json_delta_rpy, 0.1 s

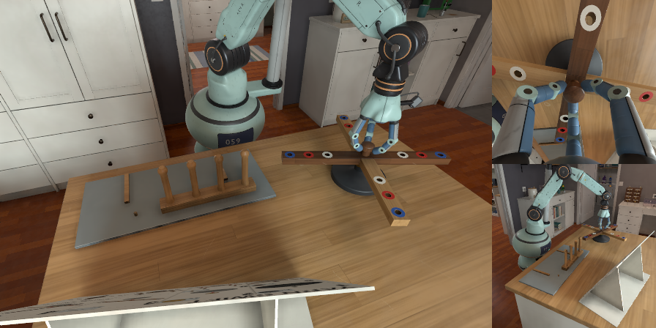R 453 236 112, 0 0 -100, 80 -60 0, 27, tips 0 -21 145, 19 10 145, -19 9 146. Base. Camera 896 -249 515, -74 25 -63, 32 95 0

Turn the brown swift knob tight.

{"arm": {"rotation": {"roll": 0.1, "pitch": 0.1, "yaw": -11.8}, "grip": 0.08, "thumb": {"thumb_x": 0.0, "thumb_y": 1.1, "thumb_z": -0.8}, "index": {"index_x": 0.3, "index_y": 1.0, "index_z": -0.2}}}
